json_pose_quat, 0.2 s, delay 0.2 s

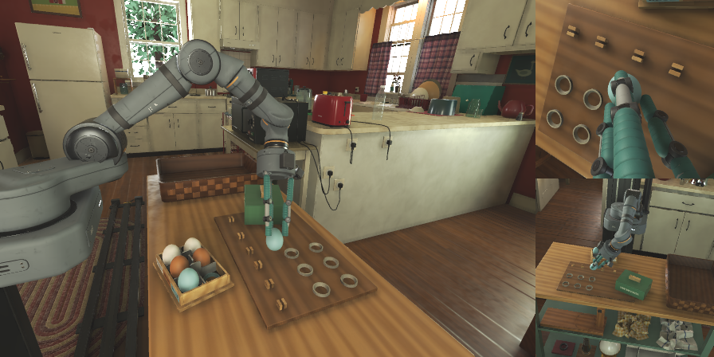R 540 -79 87, -22 -48 -85, -87 50 -6, 35. Base. Camera 277 -580 434, 40 85 -35, 91 -42 4
{"arm": {"position": [0.540, -0.079, 0.087], "rotation": [0.222, 0.475, -0.836, 0.164], "gripper": 0.035}, "base": [0.000, 0.000, 0.000]}

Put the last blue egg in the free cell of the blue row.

{"arm": {"position": [0.466, -0.091, 0.108], "rotation": [0.113, 0.503, -0.855, 0.061], "gripper": 0.031}}
